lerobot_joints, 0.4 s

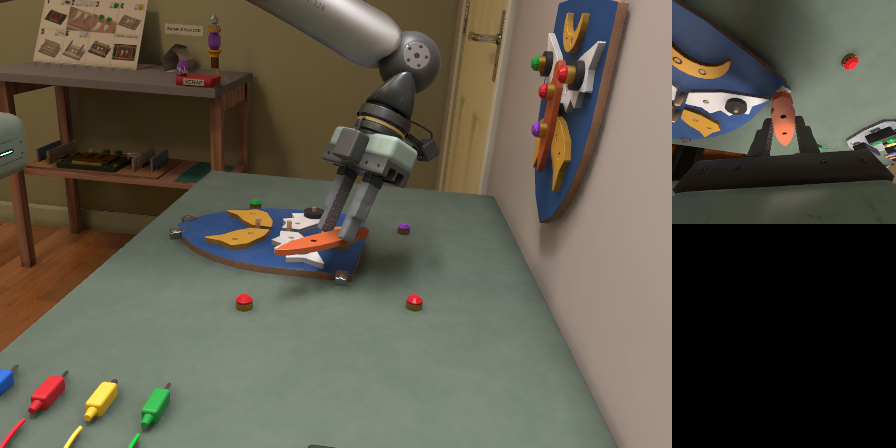R joints -6 69 -5 48 -18 85 -36, 677 -40 75, -31 -40 -87, 71 -70 7, 30. Torso joints 477. Camera 727 -701 332, -7 93 -36, 99 10 6
{"j1.pos": -5.8, "j2.pos": 68.6, "j3.pos": -4.9, "j4.pos": 47.6, "j5.pos": -17.7, "j6.pos": 84.7, "j7.pos": -36.1, "grip.pos": 27, "t1.pos": 476.5}

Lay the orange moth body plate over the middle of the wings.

{"j1.pos": -9.1, "j2.pos": 62.7, "j3.pos": -4.0, "j4.pos": 60.2, "j5.pos": -2.4, "j6.pos": 86.7, "j7.pos": -3.5, "grip.pos": 26, "t1.pos": 476.5}
